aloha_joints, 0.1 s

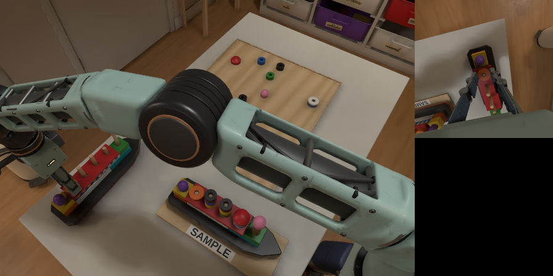R joints -11 71 18 42 -19 69 -69, 688 201 110, 0 0 -100, 100 5 0, 34. Torso joints 386. Base. Camera 218 230 767, 35 -42 -83, -79 -61 -2
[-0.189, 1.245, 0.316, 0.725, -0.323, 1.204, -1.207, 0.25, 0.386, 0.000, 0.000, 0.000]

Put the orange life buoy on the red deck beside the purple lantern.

[-0.195, 1.256, 0.313, 0.705, -0.325, 1.220, -1.207, 0.35, 0.386, 0.000, 0.000, 0.000]
